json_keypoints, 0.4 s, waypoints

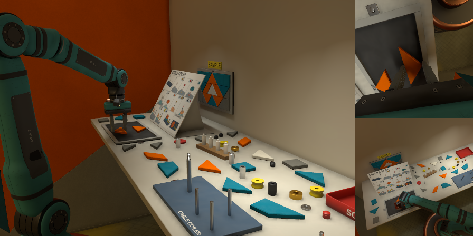R 480 180 37, 0 0 -100, -94 33 0, 42. Camera -246 -1051 389, 64 74 -22, 75 -66 -3
{"arm": {"points": [480.2, 179.6, 157.1, 509.3, 169.7, 37.0, 450.4, 190.1, 37.2]}}

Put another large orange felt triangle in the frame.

{"arm": {"points": [480.9, 177.9, 155.4, 508.3, 168.6, 35.3, 452.7, 187.8, 35.5]}}
